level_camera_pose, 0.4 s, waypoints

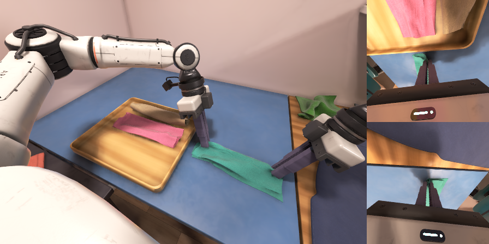R 257 373 217, -36 93 3, -44 -15 -88, 9. L 70 372 317, 25 93 -27, 42 15 90, 4. Base. Head 32 42. Camera 397, 0 67 74, 100 0 0
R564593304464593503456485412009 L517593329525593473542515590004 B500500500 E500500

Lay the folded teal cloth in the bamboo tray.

R551566300464593508458491410006 L504566324527594478542509590002 E501500
